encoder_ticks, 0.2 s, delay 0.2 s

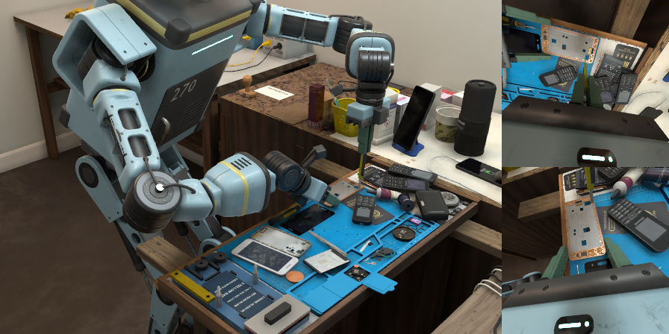R joints 77 33 -79 106 -119 38 -8, 459 27 781, 20 75 -64, 97 -26 0, 67. L joints 106 31 -81 97 81 -93 49, 518 126 886, 0 -3 -100, 27 96 -2, 6. Torso joints 399. Base. Camera 945 -1145 1535, -45 76 -47, 86 51 0
2922,2423,1152,3255,693,2476,1959,67,3254,2398,1128,3149,2972,989,2610,6,399,0,0,2048

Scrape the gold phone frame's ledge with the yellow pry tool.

2923,2421,1152,3252,692,2478,1960,57,3250,2402,1123,3146,2962,983,2604,0,398,0,0,2048
